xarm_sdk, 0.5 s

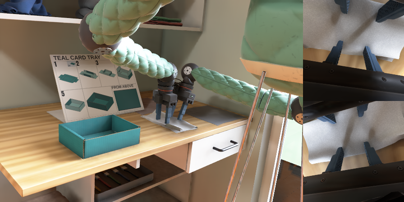R 659 -400 826, 6 33 -94, 98 -18 0, 49. L 672 -324 822, 1 0 -100, -98 18 -1, 50. Base. Camera -83 670 1221, 62 -74 -25, -75 -65 7
right.set_servo_cartesian([659.1, -399.6, 825.7, 180.0, -19.9, 79.8])
right.set_gripper_position(380)
left.set_servo_cartesian([672.2, -323.7, 822.1, -179.6, -0.1, -100.2])
left.set_gripper_position(384)
base.move(0.0, 0.0, 0.0)

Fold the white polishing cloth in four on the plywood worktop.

right.set_servo_cartesian([659.4, -398.9, 815.1, 179.9, -19.8, 79.8])
left.set_servo_cartesian([672.1, -324.0, 812.3, -179.8, -0.1, -100.2])
